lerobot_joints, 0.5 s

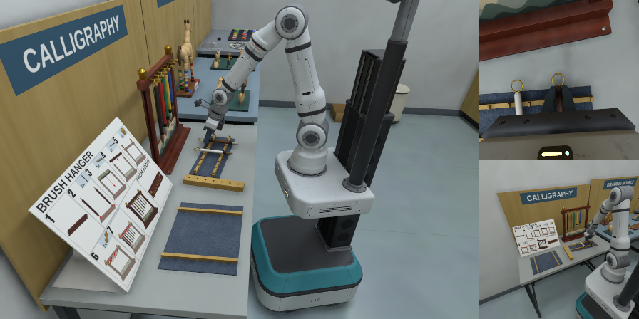R joints 26 13 133 7 14 -13, 458 -185 23, 32 -12 -94, -34 -94 0, 12. Torso joints 328. Base. Camera 507 957 687, -14 -82 -56, -99 16 2
{"j1.pos": 25.8, "j2.pos": 12.9, "j3.pos": 133.3, "j4.pos": 7.4, "j5.pos": 14.3, "j6.pos": -13.1, "grip.pos": 11, "t1.pos": 328.1, "forward.pos": 0.0, "left.pos": 0.0, "turn_left.pos": 0.0}

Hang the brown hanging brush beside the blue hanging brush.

{"j1.pos": 25.8, "j2.pos": 11.3, "j3.pos": 132.8, "j4.pos": 6.6, "j5.pos": 16.3, "j6.pos": -12.2, "grip.pos": 0, "t1.pos": 328.1, "forward.pos": 0.1, "left.pos": 0.0, "turn_left.pos": 0.0}
